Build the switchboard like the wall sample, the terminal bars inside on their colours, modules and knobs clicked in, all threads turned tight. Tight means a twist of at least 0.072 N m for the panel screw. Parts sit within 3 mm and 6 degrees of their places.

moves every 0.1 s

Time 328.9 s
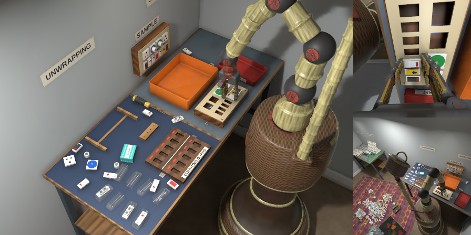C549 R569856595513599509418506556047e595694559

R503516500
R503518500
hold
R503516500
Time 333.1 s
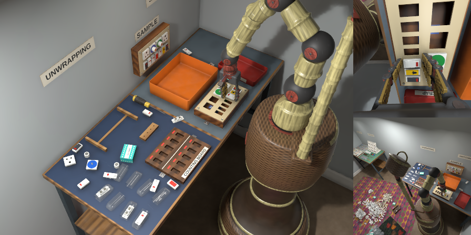C549 R569856595512599508418505556056e595693560

hold
R500495499
R499480497501500499500
R495465493
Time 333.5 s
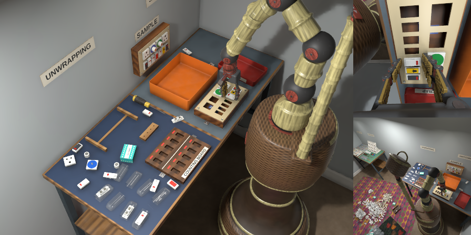C549 R569852595513599509418506556056e596692558

R486460479501500501500
R478467463499501501500
R470481451498501501500
R466493445498502502500
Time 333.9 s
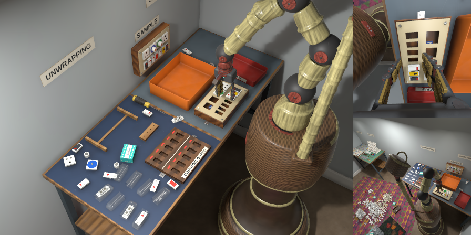C549 R559841580512599509418505557056e602686547

R466500441
R466500440497502502500
R467500441497501502500
R466499441497501503500
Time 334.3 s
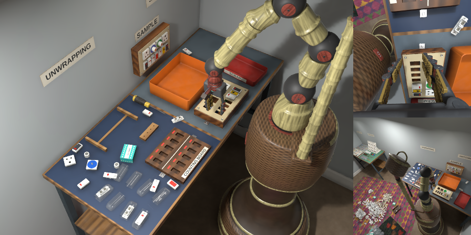C549 R545841557510599508419503559056e597686540

R467500441497502503500
R467500441497502503500
R466500442497502502500
R466499441497501502500
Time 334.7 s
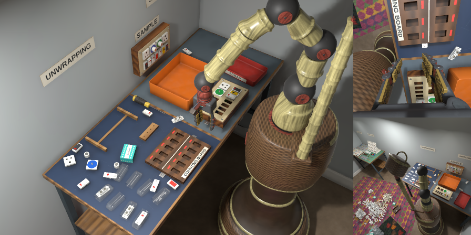C549 R532841534508600506421502561056e590688532

R466499442497501503500
R466499442497502503500
R466499442497502503500
R466500441497502502500
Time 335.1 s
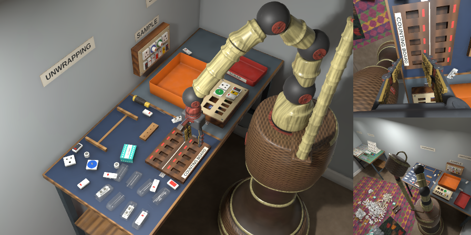C549 R518841510505600504422501562056e582691523

R467500441497501502500
R467499442497501502500
R466499442497501503500
R467502443498502503500
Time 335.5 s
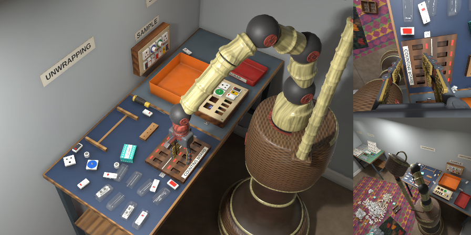C549 R505842487503600502423501563056e573697513

R469511447498502503500
R474522455
R485532473498501502500
R494533488
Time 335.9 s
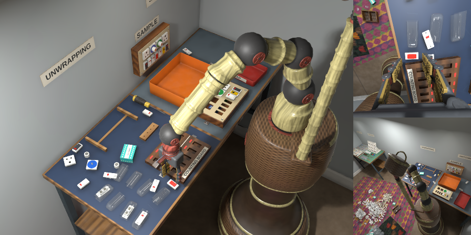C549 R496852472501600501424500565056e563706503

R500521499
hold
hold
hold
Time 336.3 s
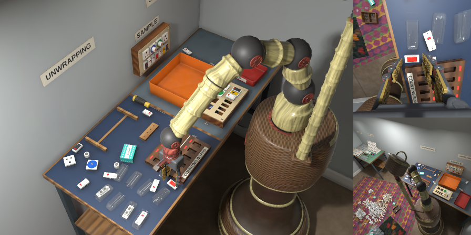C549 R496855471500600500424500565056e561709502

R501501500
R501509500
R502518501499501500500
R502521501
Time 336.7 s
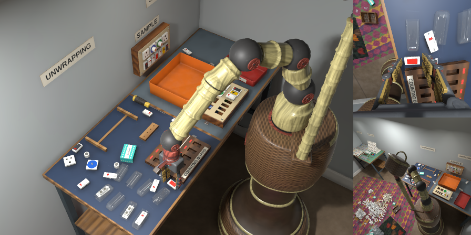C549 R496861471500600500424500565056e560711501

R501517501
R501508501
R502502501
hold
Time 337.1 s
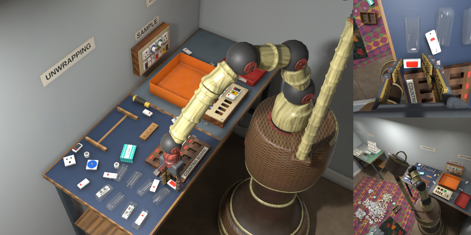C549 R496864471500600499424500566056e558714500

hold
hold
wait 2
R502498502
hold
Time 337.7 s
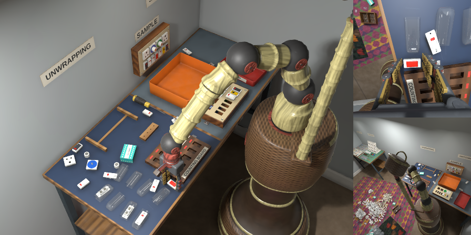C549 R496864472500600499424500565056e558714500

hold
hold
R501498500500500500460
R501498500500500500460
R501498501500500500460
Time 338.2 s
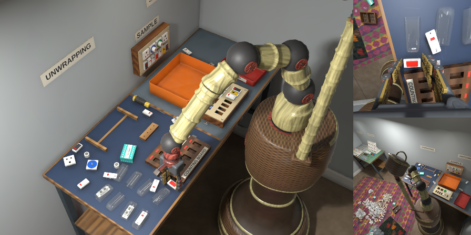C549 R496864471500600500424500566056e558714500

R502498501
R502498501500500500460
R502498500500500500460
R501498501500500500490
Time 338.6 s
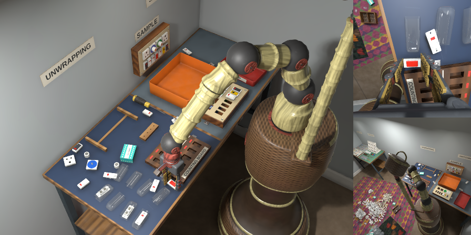C549 R496864472500600500424500566047e558714500

R501498501500500500490
R501495501500500500490
R501481500
R501463501
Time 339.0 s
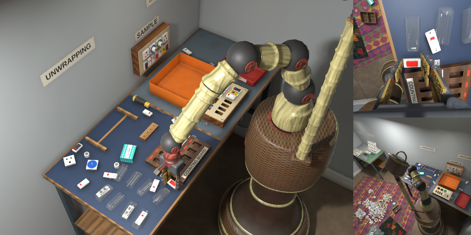C549 R496862472500600500424501566047e559713501

R503444504
R507438510500499500500
R516448526
R526466543500498499500
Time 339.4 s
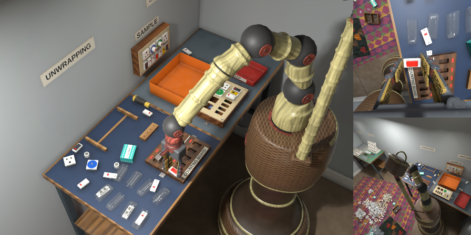C549 R499841476499600499424500565047e570699507

R533484555
R535494559501498499500
R537500561
R537500560501498500500
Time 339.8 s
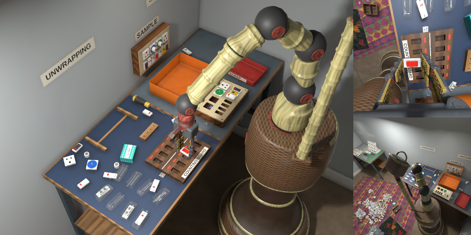C549 R512837498500600499422501563047e581691519

R537500560
R537500560501499500500
R537499561501499499500
R537499561501498499500
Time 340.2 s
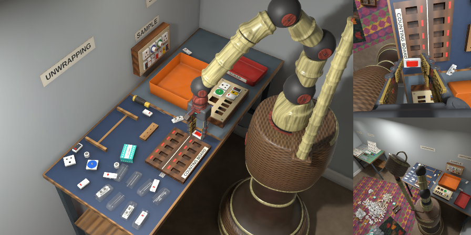C549 R526837522500600498421501562047e592687529

R537500561
R537500560502498500500
R537500560
R537499561502498499500
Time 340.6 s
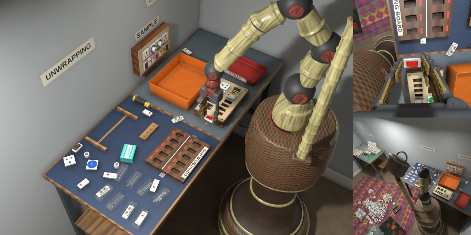C549 R540837546499600498420500560047e602684536

R537500561
R538500561502498499500
R537500561
R538501560
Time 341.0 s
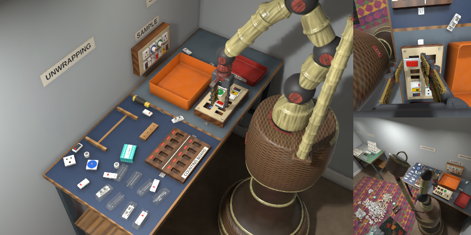C549 R554838570499600498418500558047e608684542

R535510557502499499500
R531520551502498499500
R521531533
R510534516
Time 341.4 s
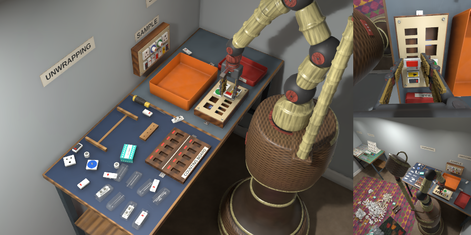C549 R565845589499600499418500557047e606687552

R504524503
R501509500
hold
R501498499500500500500
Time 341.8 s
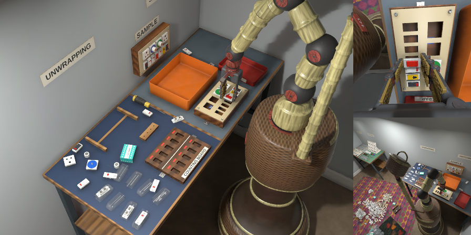C549 R566851590500600500417500556047e602690556

hold
hold
R500502500
R501504499500499500500
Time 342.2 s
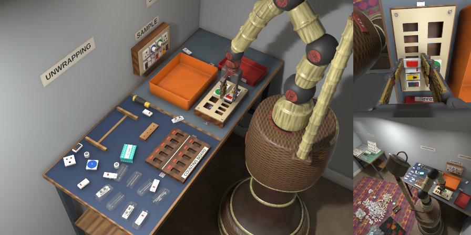C549 R566851590500600500417500556047e601690556

R501505499
R501503499
R501503499
R501503499
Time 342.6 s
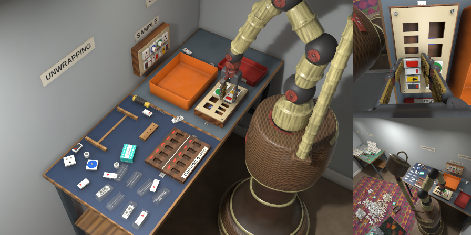C549 R566854590500600500417500556047e600691557

R501502500
R501501500
hold
hold
R501503500
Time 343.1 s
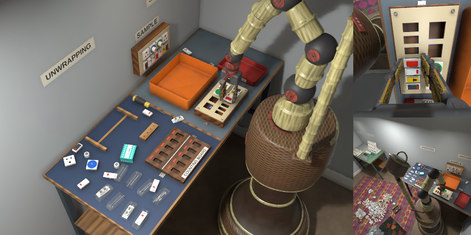C549 R566854590500600500417500556047e599691558

R501506500
R502508500
R502509500
R502508499
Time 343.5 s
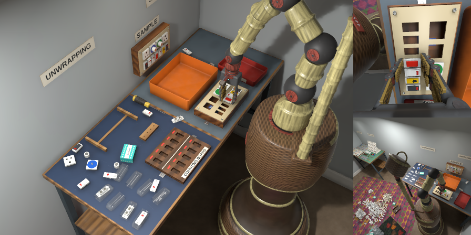C549 R566855590500600500417500556047e598692559

R502511499
R502513499
R502515499
R502513499
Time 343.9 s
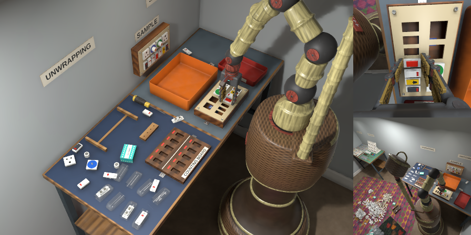C549 R566857590500600500417500556047e597693560

R503516499
R503518499
R503520499
hold
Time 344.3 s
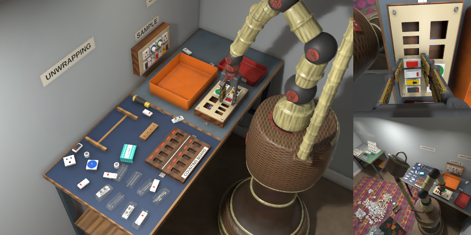C549 R566857590500600500417500555047e597694560

R503518499
R502508499
R502499499
R502496499
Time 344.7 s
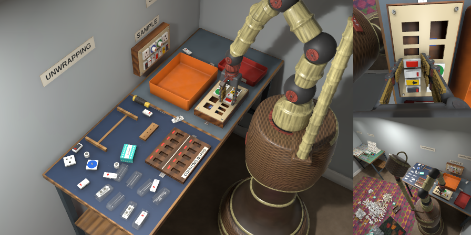C549 R566857590500600500417500555047e597693560

hold
hold
R502498499
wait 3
R502498499500500500510
R502498499500500500509
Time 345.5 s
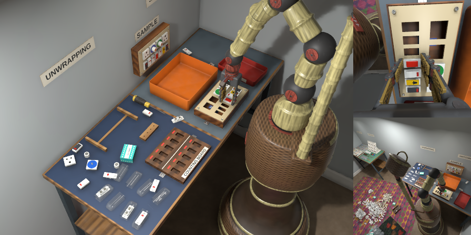C549 R566857590500600500417500555046e598693560

hold
hold
hold
hold
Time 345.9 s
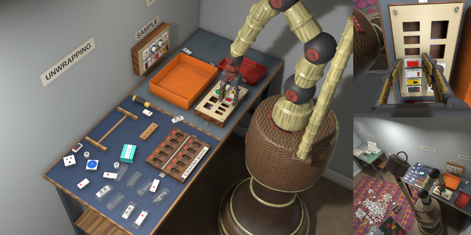C549 R566857589500600500417500556056e598693559

hold
R500492500
R501483500
R501476500
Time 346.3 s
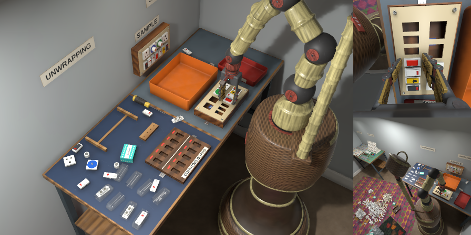C549 R566854590500600500417500555056e600691558

R501476499
R500483499
R500492500
R501498500
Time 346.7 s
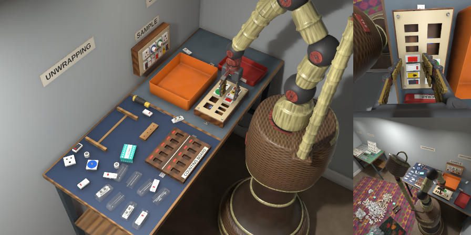C549 R566848589500600500417500555056e604688554

hold
hold
hold
hold
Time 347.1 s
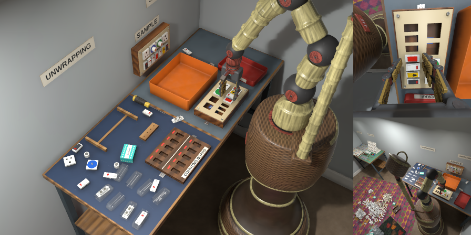C549 R566848590500600500417500555056e604688554

R501499499
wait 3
R506495507500500500464
R512494515
R514503520500501500500
